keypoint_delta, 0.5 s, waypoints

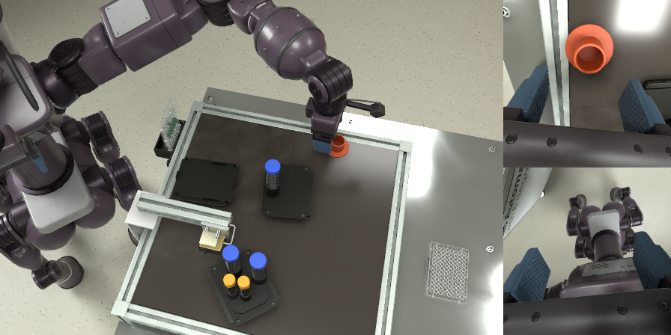R -467 767 421, 0 100 0, -86 0 -51, 94. L 143 920 602, 8 100 -3, -36 0 -93, 79. Camera 1952, -3 87 49, 100 3 0

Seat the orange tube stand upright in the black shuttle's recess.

R501500499499501501499501501 L523531493509500518496500482
